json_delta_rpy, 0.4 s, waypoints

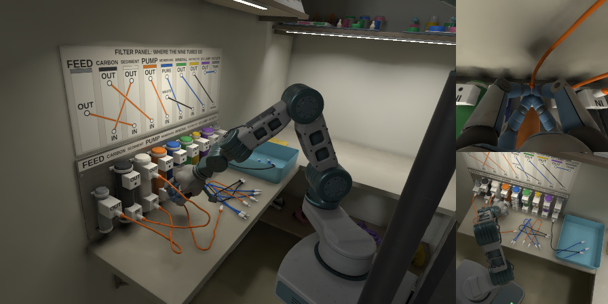R 595 212 935, 62 20 -76, 26 85 45, 4, tips 0 -16 155, 14 0 155, 0 8 152, -8 0 152. Base. Camera -102 664 1472, 64 -65 -40, -68 -72 8

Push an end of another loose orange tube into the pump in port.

{"arm": {"position": {"x": 5.1, "y": 0.1, "z": 3.4}, "rotation": {"roll": 4.8, "pitch": -15.8, "yaw": -1.3}, "grip": 0.00, "thumb": {"thumb_x": 0.0, "thumb_y": 31.0, "thumb_z": -23.0}, "index": {"index_x": -43.1, "index_y": 0.0, "index_z": -42.0}, "middle": {"middle_x": 0.0, "middle_y": -37.6, "middle_z": -36.9}, "ring": {"ring_x": 37.6, "ring_y": 0.0, "ring_z": -35.8}}}
